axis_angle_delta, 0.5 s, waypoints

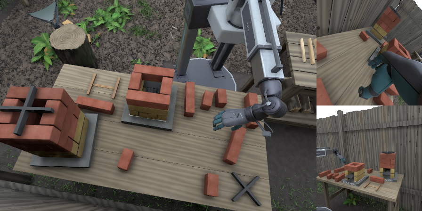R 611 -261 189, 0 -1 -100, -22 -98 1, 69, tips 15 6 122, 21 90 123, 4 90 123, -12 90 120, -28 91 104. Base. Camera 825 -642 990, -42 12 -90, 19 98 4

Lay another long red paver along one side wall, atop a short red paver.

position: 5.4 8.7 -5.3; rotation: 0.01 0.00 -1.00 23.2; gripper: 6.9; thumb: 0.0 0.0 0.0; index: 0.0 0.0 0.0; middle: 0.0 -0.1 0.0; ring: 0.0 0.1 0.0; little: 0.0 0.0 0.0
base: 0.0 0.0 0.0
